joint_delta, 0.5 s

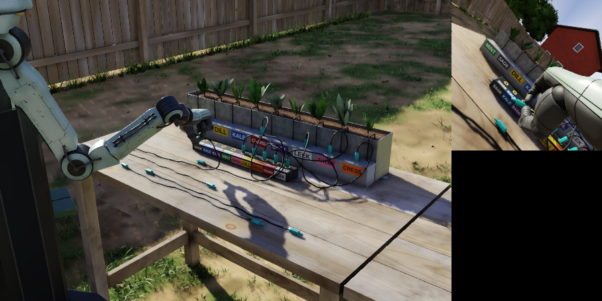R joints -52 17 107 42 -80 -47, 307 550 100, -2 37 -93, -28 89 36, 1, tips 22 40 129, 24 67 132, 8 55 76, -14 51 68. Torso joints 640. Base. Camera 1554 -627 760, -64 67 -38, 73 68 -3

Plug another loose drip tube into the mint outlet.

R517451501457442891499t503523486i505480486m500500499r500500500 B500500500
